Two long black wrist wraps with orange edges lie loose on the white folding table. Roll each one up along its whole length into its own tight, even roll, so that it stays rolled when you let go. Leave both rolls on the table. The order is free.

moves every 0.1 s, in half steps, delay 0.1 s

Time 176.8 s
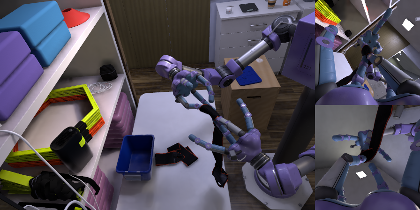C544 R526641402554513417576450541018t500481679i646500657m500519679r354500657 L533648385446482582497403477000t500509683i615500677m500492683r384500677

hold
hold
hold
hold
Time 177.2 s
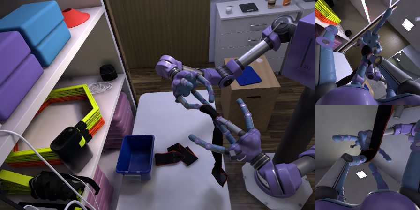C544 R526641402554513417576450541018t500481679i646500657m500519679r354500657 L533648385446482582497403477000t500509683i615500677m500492683r384500677

hold
hold
hold
hold
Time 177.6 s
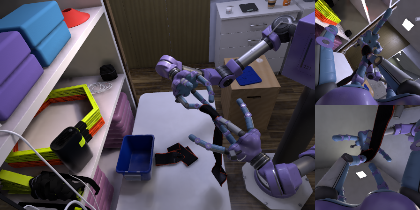C544 R526641402554513417576450541018t500481679i646500657m500519679r354500657 L533648385446482582497403477000t500509683i615500677m500492683r384500677

hold
hold
hold
hold
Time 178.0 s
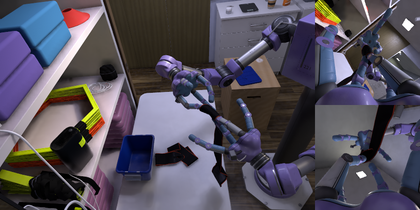C544 R526641402554513417576450541018t500481679i646500657m500519679r354500657 L533648385446482582497403477000t500509683i615500677m500492683r384500677

hold
hold
hold
hold
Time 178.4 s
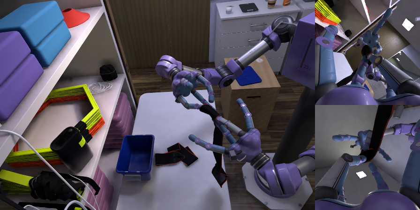C544 R526641402554513417576450541018t500481679i646500657m500519679r354500657 L533648385446482582497403477000t500509683i615500677m500492683r384500677

hold
hold
hold
hold
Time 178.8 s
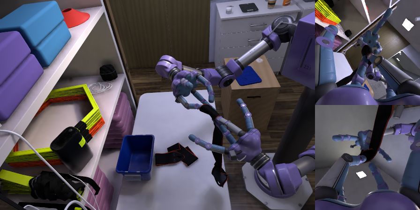C544 R526641402554513417576450541018t500481679i646500657m500519679r354500657 L533648385446482582497403477000t500509683i615500677m500492683r384500677

hold
hold
hold
hold
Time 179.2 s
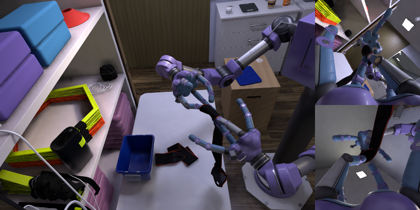C544 R526641402554513417576450541018t500481679i646500657m500519679r354500657 L533648385446482582497403477000t500509683i615500677m500492683r384500677

hold
hold
hold
hold
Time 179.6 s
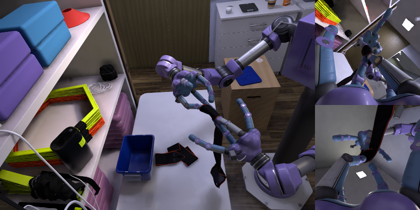C544 R526641402554513417576450541018t500481679i646500657m500519679r354500657 L533648385446482582497403477000t500509683i615500677m500492683r384500677

hold
hold
hold
R500498498513502483500t500499500m500501500
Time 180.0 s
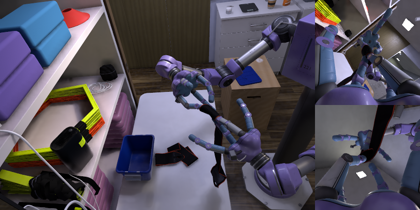C544 R526641402554513417576450541018t500481679i646500657m500519679r354500657 L533648385446482582497403477000t500509683i615500677m500492683r384500677

R498494496525506462500
R494490494537510441500
R491490493548512428500
R489494491552512422500
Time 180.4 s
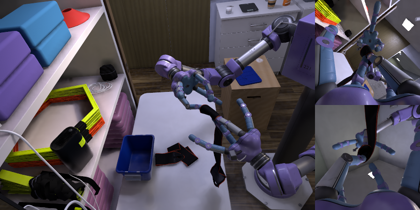C544 R525640401554513417556421524020t500480679i646500657m500519679r354500657 L533648385446482582497403477000t500509683i615500677m500492683r384500677

R489496489552514420500
R487498491554514418500
R487500491556514415500
R487504489556514415500
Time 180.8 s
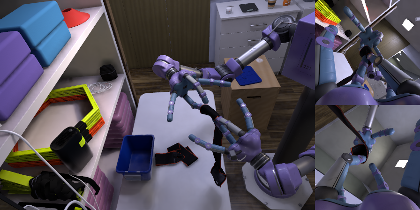C544 R523639399554514417501401484020t500480679i646500657m500520679r354500657 L533648385446482582497403477000t500509683i615500677m500492683r384500677

R487508491554514418500
R489510493554514418500
R490514495556514415500
R492516495556514415500
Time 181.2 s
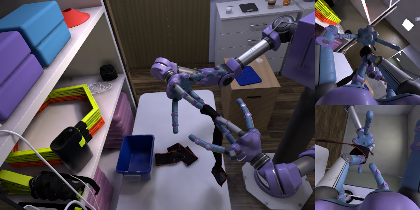C544 R520641397554514417443433452020t500480679i646500657m500520679r354500657 L533648385446482582497403477000t500509683i615500677m500492683r384500677

R494516496556514415500
R496516500556514415500
R498518502554514418500
R500518504552514418500t500501500
